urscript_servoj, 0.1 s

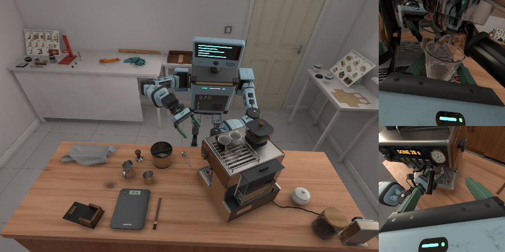R joints 130 43 -91 82 -67 47 -14, 660 -149 295, 52 65 -56, 78 -63 0, 110. L joints 100 7 -90 69 -4 -67 -88, 748 17 128, 99 8 -14, 8 -100 0, 72. Torso joints 444. Base. Camera 1509 -165 1075, -75 0 -66, -3 100 3
servoj([2.2615, 0.7429, -1.5885, 1.4306, -1.1634, 0.8247, -0.2518]) # right
rq_move(0) # right
servoj([1.7523, 0.1144, -1.5706, 1.2070, -0.0683, -1.1716, -1.5285]) # left
rq_move(87) # left
set_torso([0.444])
set_base([0.000, 0.000, 0.0000])

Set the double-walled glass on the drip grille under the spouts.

servoj([2.2616, 0.7434, -1.5880, 1.4315, -1.1633, 0.8246, -0.2513]) # right
servoj([1.7524, 0.1128, -1.5709, 1.2046, -0.0701, -1.1714, -1.5278]) # left
rq_move(110) # left
set_base([0.000, 0.000, 0.0001])
